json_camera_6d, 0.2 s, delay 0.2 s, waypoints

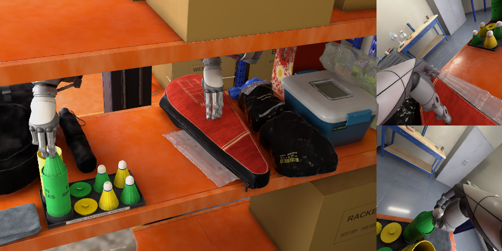R -387 68 1330, -5 87 49, 4 49 -87, 18, tips 16 34 134, 26 70 135, 7 67 135, -11 47 60. L 71 -67 1699, -5 83 55, -15 -55 82, 104, tips 9 10 133, 25 -112 135, 6 -113 135, -11 -113 131. Base. Camera 1064, 5 -83 -55
{"right": {"position": [-0.387, 0.068, 1.330], "rotation": [0.998, 0.025, 0.055, 0.036, 0.492, -0.870], "gripper": 0.018, "thumb": [0.016, 0.034, 0.134], "index": [0.026, 0.070, 0.135], "middle": [0.007, 0.067, 0.135], "ring": [-0.011, 0.047, 0.060]}, "left": {"position": [0.071, -0.067, 1.699], "rotation": [-0.987, 0.038, -0.154, -0.149, -0.554, 0.819], "gripper": 0.104, "thumb": [0.009, 0.010, 0.133], "index": [0.025, -0.112, 0.135], "middle": [0.006, -0.113, 0.135], "ring": [-0.011, -0.113, 0.131]}, "base": [0.000, 0.000, 0.000]}

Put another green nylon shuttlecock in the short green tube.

{"right": {"position": [-0.390, 0.107, 1.356], "rotation": [0.998, 0.024, 0.062, 0.042, 0.497, -0.866], "gripper": 0.003, "thumb": [0.017, 0.044, 0.132], "index": [0.025, 0.063, 0.134], "middle": [0.007, 0.063, 0.134], "ring": [-0.011, 0.046, 0.060]}, "left": {"position": [0.070, -0.066, 1.700], "rotation": [-0.988, 0.040, -0.148, -0.145, -0.552, 0.821], "gripper": 0.104, "thumb": [0.009, 0.010, 0.133], "index": [0.025, -0.112, 0.135], "middle": [0.006, -0.113, 0.135], "ring": [-0.011, -0.113, 0.131]}, "base": [0.000, 0.000, 0.000]}
